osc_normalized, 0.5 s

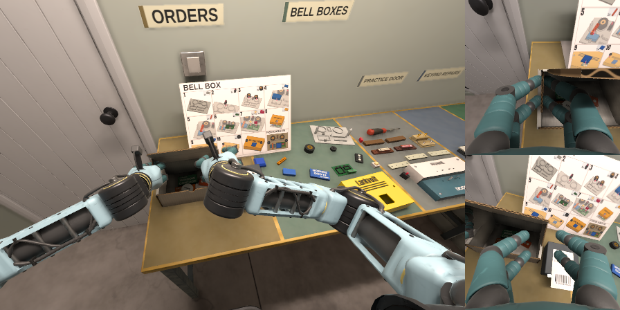R 475 -32 1080, 82 1 -57, 16 -96 21, 39, tips 18 -27 131, 19 28 131, -19 27 131, -19 -28 131. L 536 166 1005, 81 1 -59, 0 -100 -1, 0, tips 19 7 130, 19 -7 130, -19 -8 131, -19 5 131. Base. Head -10 46. Camera 133 -13 1452, 69 -12 -72, -17 -99 0

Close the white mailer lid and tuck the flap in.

[0.348, 0.208, 0.385, -0.465, -0.059, 0.287, 0.31, 0.000, 0.000, 0.000, 0.000, 0.000, 0.000, 0.000, 0.000, 0.000, 0.000, 0.000, 0.000, 0.000, 0.000, 0.000, 0.000, 0.000, 0.000, 1.00, 0.000, 0.000, 0.000, 0.000, 0.000, 0.000, 0.000, 0.000, 0.000, 0.000, 0.000, 0.000, 0.000, 0.000, 0.000, 0.000, 0.000]
